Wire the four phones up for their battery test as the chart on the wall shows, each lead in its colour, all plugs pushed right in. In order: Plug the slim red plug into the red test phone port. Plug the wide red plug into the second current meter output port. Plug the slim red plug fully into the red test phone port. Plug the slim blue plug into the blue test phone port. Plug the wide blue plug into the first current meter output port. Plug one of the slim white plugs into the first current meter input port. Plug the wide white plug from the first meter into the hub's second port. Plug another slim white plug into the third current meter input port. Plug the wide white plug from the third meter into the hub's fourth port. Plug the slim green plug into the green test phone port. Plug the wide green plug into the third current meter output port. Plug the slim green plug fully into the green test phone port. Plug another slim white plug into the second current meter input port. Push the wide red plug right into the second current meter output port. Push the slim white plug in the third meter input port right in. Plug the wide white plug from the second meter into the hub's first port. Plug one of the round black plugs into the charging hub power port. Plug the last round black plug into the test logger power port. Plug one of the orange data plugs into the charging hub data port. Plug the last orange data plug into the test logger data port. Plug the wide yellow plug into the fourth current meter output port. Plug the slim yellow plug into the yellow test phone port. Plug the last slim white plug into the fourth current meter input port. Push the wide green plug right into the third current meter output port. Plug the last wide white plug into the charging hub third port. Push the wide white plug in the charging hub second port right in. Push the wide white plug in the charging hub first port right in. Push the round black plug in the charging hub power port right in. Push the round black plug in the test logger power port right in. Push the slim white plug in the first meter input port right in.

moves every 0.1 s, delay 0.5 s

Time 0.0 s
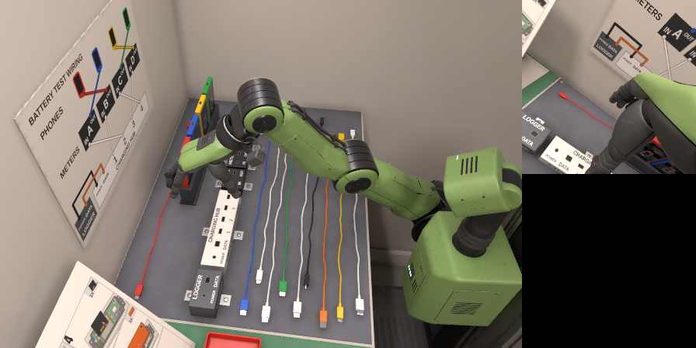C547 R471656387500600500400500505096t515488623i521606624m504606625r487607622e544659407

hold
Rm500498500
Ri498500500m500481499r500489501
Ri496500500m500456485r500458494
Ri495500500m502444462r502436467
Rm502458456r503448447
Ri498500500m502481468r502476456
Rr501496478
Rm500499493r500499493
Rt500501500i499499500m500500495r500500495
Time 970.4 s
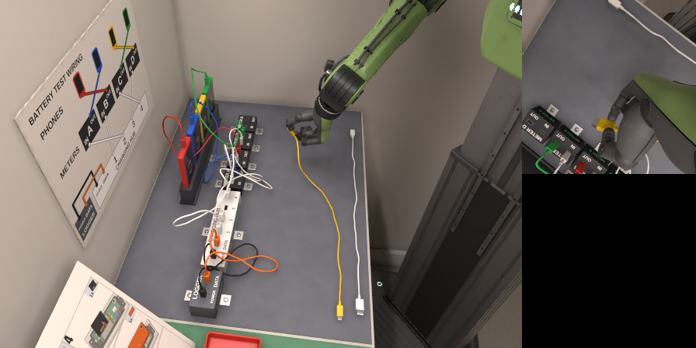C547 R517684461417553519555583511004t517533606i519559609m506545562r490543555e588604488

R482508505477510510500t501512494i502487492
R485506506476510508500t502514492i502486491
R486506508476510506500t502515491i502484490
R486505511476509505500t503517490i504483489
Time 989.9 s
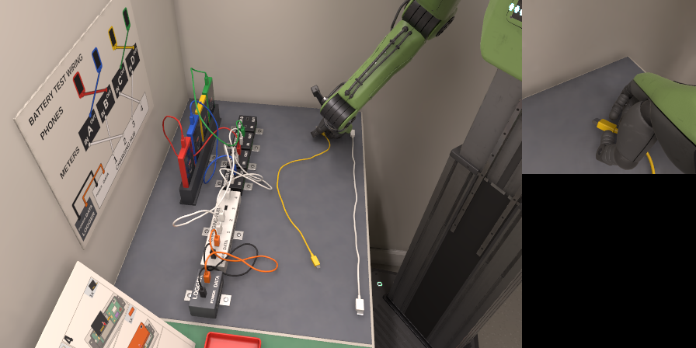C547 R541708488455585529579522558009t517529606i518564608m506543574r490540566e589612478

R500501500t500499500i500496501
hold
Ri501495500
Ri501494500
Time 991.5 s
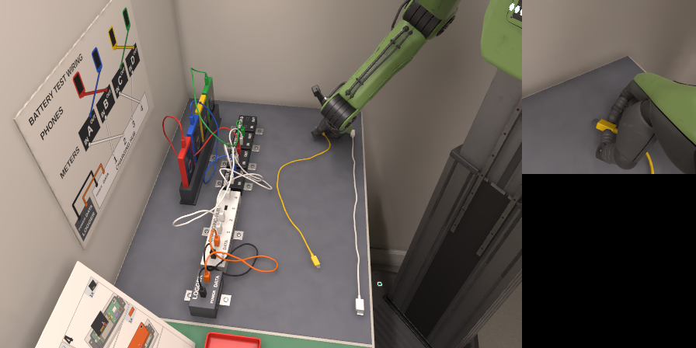C547 R541708488455585528578522558005t518530606i518558608m507543572r490540563e590612478

R499502499506504491500
R499503499506504491500
R499503499505504491500
R499503499504504493500
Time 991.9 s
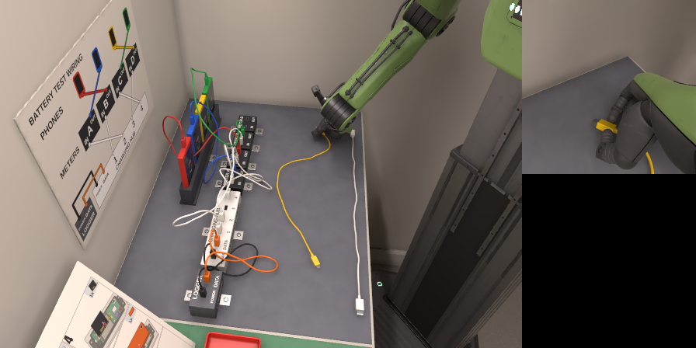C547 R541708488456585529579521558005t518530606i518558608m507543568r490540560e589613478

R499504499503503495500
R500504500501502497500
hold
R501501501
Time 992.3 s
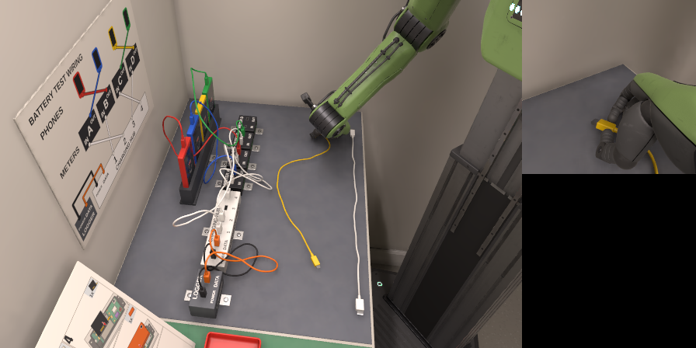C547 R541708488469587539583505555005t518531606i518558608m506543567r490541559e584618473

hold
hold
R500502501t498501499m500501500
Ri501497499
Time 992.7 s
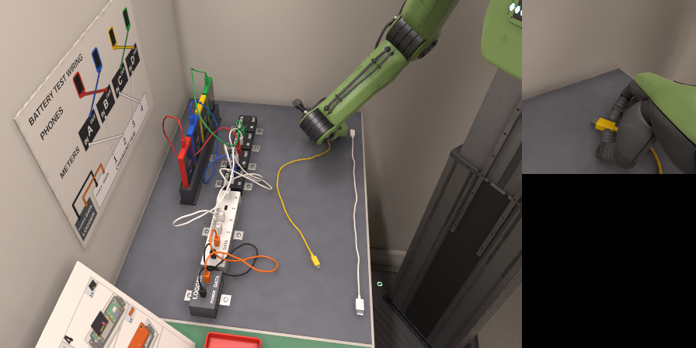C547 R541709488477587543586497552005t519530606i518558607m506543567r490541559e580620469

R500503501t498500499m500500501
R500504500499500501500r500500501
R500504500499500502500
R500504500498499502500m500500501
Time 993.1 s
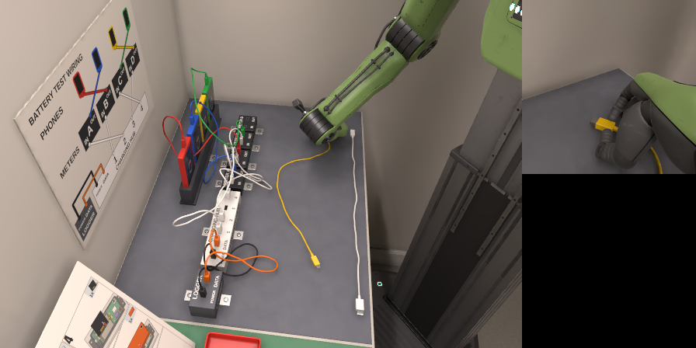C547 R541709488477587544586497551005t519530606i518558608m506543567r490541559e580620469

Ri500498500r500500501
hold
hold
R499503500t498504499i500495499m500500501
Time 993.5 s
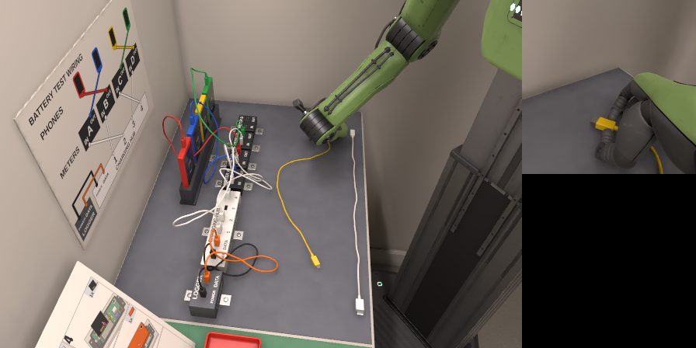C547 R541710488476587543586498551006t519530605i519558607m506544567r490541560e580620469

R499502500t498510497i501490496m500500499r500500499
R499501500t499514494i502486493m500501498r500501498
Rm500500497r500501497
R500501501t499514493i503484492m500500497
Rm500500497r500501497
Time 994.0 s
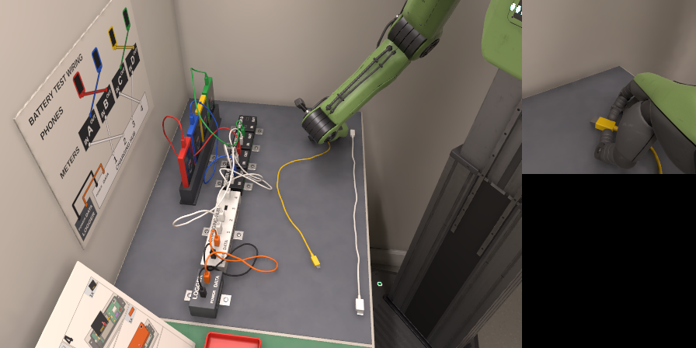C547 R541710488474587542585500552006t519530605i519558607m506544568r490541561e581620469

hold
R500501501
hold
hold
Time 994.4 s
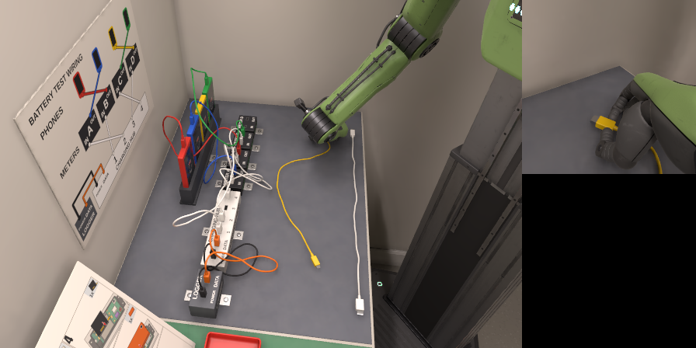C547 R541709488474587542585500552004t519532606i519558607m506544567r490542559e581620470

R498496501499499503500t500518489i504481488m500501499
R496490499498498506500t500519488i504480487
R494482496497497511500t500517489i504481489
R492478493494496515500t500513492i503485492m500500499r500501499
R492479489492496517500t499508494i502489495
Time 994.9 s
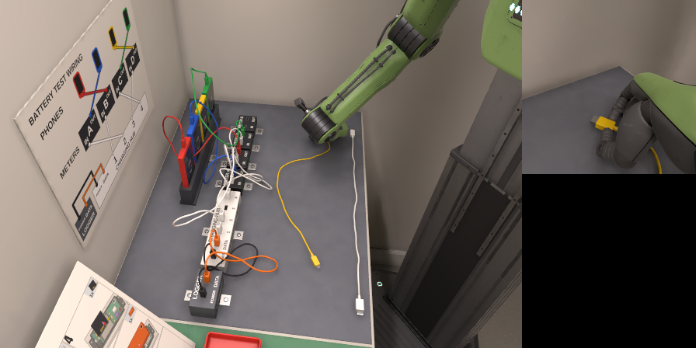C547 R541709488474587542585500552004t519532607i518558608m506544564r490543556e581620470

R491481486490497518500t500510493i503488493
R492484483488499518500
R492486482487500516500t500508494i499490494
R495490485489500512500t502508494i494492496
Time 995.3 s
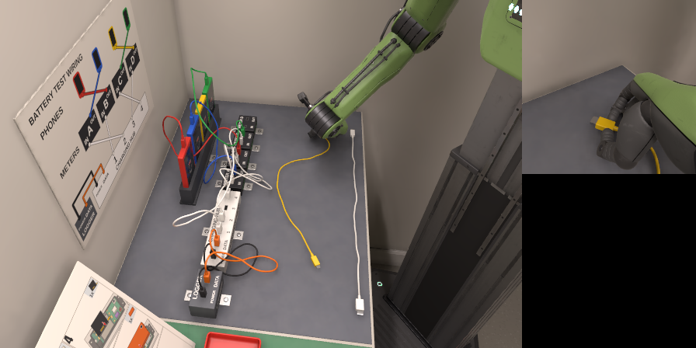C547 R539705487465585539583509554004t518532607i519558608m506545563r490543556e584617474

R497494490492500508500i494491495r500499500
R498497495t503508494
R499499498499500501500i500489494
Rm500500501
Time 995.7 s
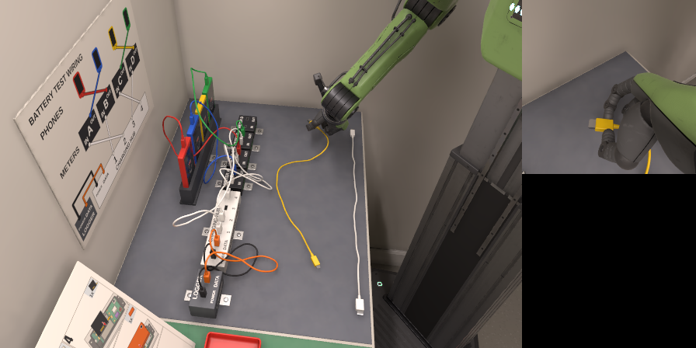C547 R534697481443578525575538554003t516532607i527556608m507545562r490544555e591608483

hold
R500500499499500501500
R498499492496501504500
R495497484492503507500
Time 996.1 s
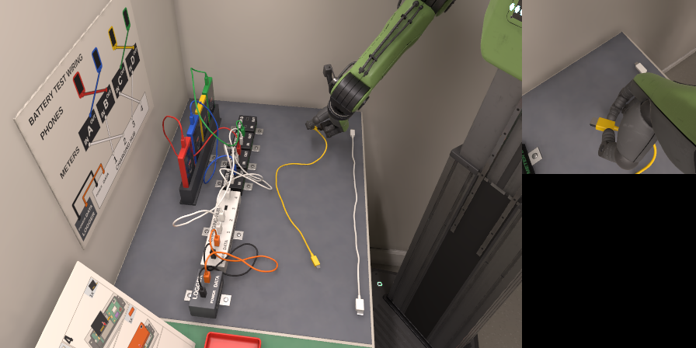C547 R532693476433572517570553548004t517533607i518558609m507545562r490543555e593603487

R491496477486506511500
R488496474482508514500
R486497474480510515500
R484499476479511514500t500510493i503487493
